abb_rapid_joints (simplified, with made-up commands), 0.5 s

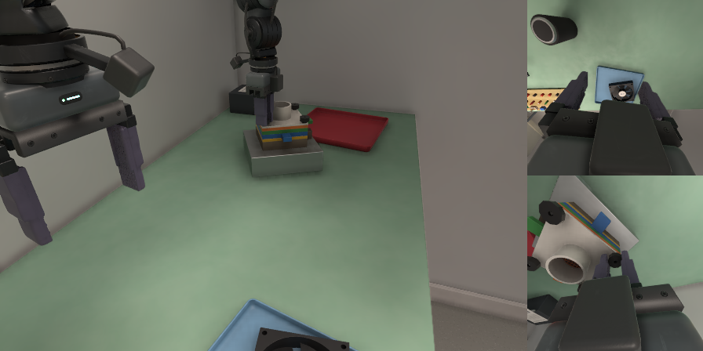R joints 87 31 -123 107 -57 -12 -22, 396 -166 150, 0 0 -100, -8 100 0, 24. L joints -59 87 43 139 -81 -13 135, 251 390 269, 0 0 -100, 0 -100 0, 94. Torso joints 742. Base. Camera -49 530 453, 47 -73 -50, -84 -54 -2
T_ROB_R: MoveAbsJ [87.0,31.0,-122.9,106.6,-57.3,-11.7,-21.8], v10, fine, tool0;
T_ROB_R: g_MoveTo 23.9;
T_ROB_L: MoveAbsJ [-58.7,86.5,42.7,138.8,-80.7,-13.3,135.0], v10, fine, tool0;
T_ROB_L: g_MoveTo 94.0;
Set_torso [742.2];
Set_base [0.0,0.0,0.0];

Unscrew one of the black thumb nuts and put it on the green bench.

T_ROB_R: MoveAbsJ [88.5,30.0,-125.3,106.8,-55.5,-11.0,-84.8], v20, fine, tool0;
T_ROB_R: g_MoveTo 18.1;
T_ROB_L: MoveAbsJ [-58.8,86.6,42.5,138.7,-80.3,-13.5,134.9], v10, fine, tool0;
Set_torso [743.5];
